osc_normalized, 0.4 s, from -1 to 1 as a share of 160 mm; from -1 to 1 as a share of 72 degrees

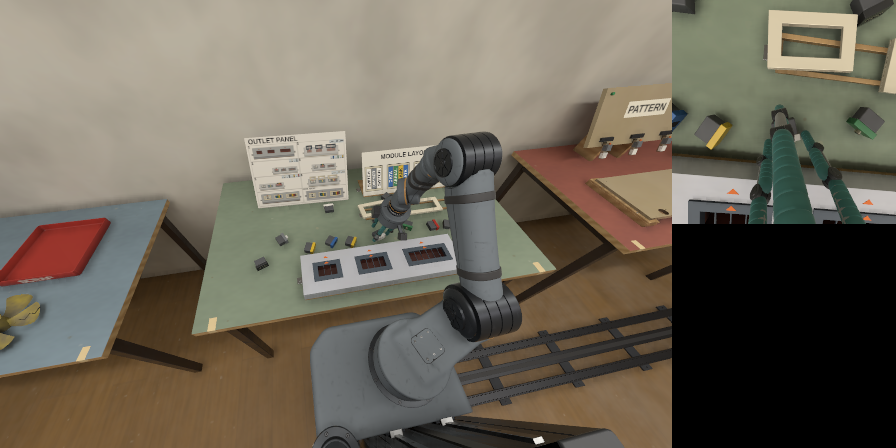R 522 -109 29, 24 8 -97, 75 -65 13, 57. Base. Camera 15 156 761, 62 -11 -78, -17 -99 0

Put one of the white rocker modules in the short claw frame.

[0.000, 0.000, 0.040, 0.000, 0.001, -0.007, 0.21, 0.000, 0.000, 0.000]
